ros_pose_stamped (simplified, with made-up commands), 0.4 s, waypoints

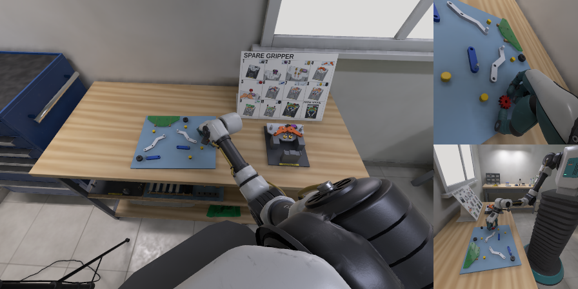R 532 -282 806, 4 1 -100, 98 22 4, 19, tips 17 23 107, 17 71 108, 7 43 74, -10 40 66, -21 39 59. Base. Head -31 53. Camera 60 -43 1494, 51 -31 -80, -52 -85 0
pose: {position: {x: 0.5321, y: -0.2821, z: 0.8063}, orientation: {x: 0.626, y: 0.779, z: 0.017, w: 0.013}}
gripper: {position: 0.0190}
thumb: {thumb_x: 0.0169, thumb_y: 0.0229, thumb_z: 0.1068}
index: {index_x: 0.0170, index_y: 0.0708, index_z: 0.1080}
middle: {middle_x: 0.0066, middle_y: 0.0431, middle_z: 0.0738}
ring: {ring_x: -0.0102, ring_y: 0.0400, ring_z: 0.0661}
little: {little_x: -0.0214, little_y: 0.0387, little_z: 0.0594}
base: {forward: 0.0000, left: 0.0000, turn_left: 0.000}
head: {pan: -0.548, tilt: 0.922}

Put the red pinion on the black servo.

pose: {position: {x: 0.5320, y: -0.2819, z: 0.8041}, orientation: {x: 0.626, y: 0.779, z: 0.017, w: 0.013}}
gripper: {position: 0.0101}
thumb: {thumb_x: 0.0179, thumb_y: 0.0281, thumb_z: 0.1067}
index: {index_x: 0.0182, index_y: 0.0620, index_z: 0.1080}
middle: {middle_x: 0.0066, middle_y: 0.0431, middle_z: 0.0739}
ring: {ring_x: -0.0103, ring_y: 0.0407, ring_z: 0.0654}
little: {little_x: -0.0209, little_y: 0.0388, little_z: 0.0592}
base: {forward: 0.0000, left: 0.0000, turn_left: -0.001}
head: {pan: -0.547, tilt: 0.922}
